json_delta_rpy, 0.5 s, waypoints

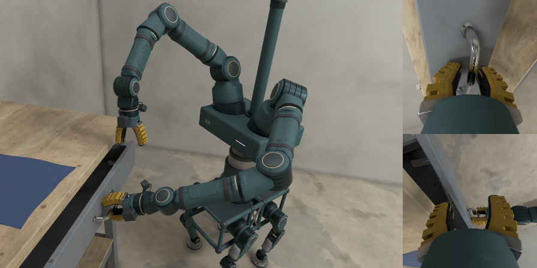R 588 -58 928, 1 19 -98, -62 77 14, 60. L 733 76 792, 66 -67 -34, -24 24 -94, 30. Camera 989 770 1474, -58 -66 -48, -78 61 10

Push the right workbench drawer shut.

{"right": {"position": {"x": 0.8, "y": -0.7, "z": -0.7}, "rotation": {"roll": 0.1, "pitch": 0.1, "yaw": 0.0}, "grip": 0.67}, "left": {"position": {"x": 69.5, "y": -68.5, "z": 1.9}, "rotation": {"roll": 0.2, "pitch": 0.3, "yaw": 0.1}}}
